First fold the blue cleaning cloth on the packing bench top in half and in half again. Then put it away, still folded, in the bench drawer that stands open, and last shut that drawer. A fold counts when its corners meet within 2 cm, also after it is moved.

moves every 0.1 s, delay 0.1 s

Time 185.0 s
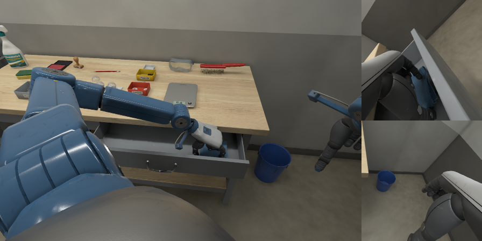C541 R613619348500600500578500562136t521484675i530648677m506649678r482650673l460647646e648578232 L532691399506599515401504512061t521490677i521377678m509438606r486443594l470444584e401585379

hold
hold
L501499499t500499500
Lt500494500i500505500m500500499r500500499l500500499
L502499498t500499500i500501500m500499500r500499500l501500500
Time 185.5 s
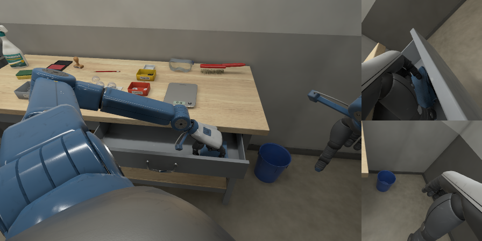C541 R613619348500600500578500562136t521484675i530648677m506649678r482650673l460647646e648578232 L532691399506599515401505512061t521490677i521377678m509438606r486443594l470444584e401585379

L502499498t500496500i500503500
L502499498t500495500i500505500
L502499498500499500500t501481499i501518499m500501496r500500497l500500497
L502500498t502468496i503531496r500500496l500500496
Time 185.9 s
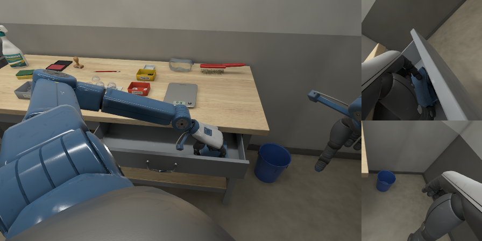C541 R613619348500600500578500562136t521484675i530648677m506649678r482650673l460647646e648578232 L533691398506599515401505512052t521483677i521382678m509437605r486442594l470444584e401586379

L502500498t503464493i504536493m500500495r500500496
L502499499501499500500t501476495i502524495m500500495r500500496l501499496
L502499499t500492499i500509499m500500496r500500496
Lt499501502i499499502m500500496r500500496l501499497
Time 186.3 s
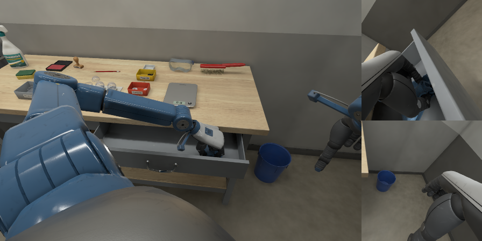C541 R613619348500600500578500562136t521484675i530648677m506649678r482650673l460647646e648578232 L534691398506599515401505511006t523452672i524413674m509438599r486443589l470444580e401587379

Lt499502502i499498502m500500496r500499496l500499497
Lm500500496r499499496l500499497
Lt499501501i499499501m500500496r499499496l500499497
Li499499501m500499498r499498498l500499499
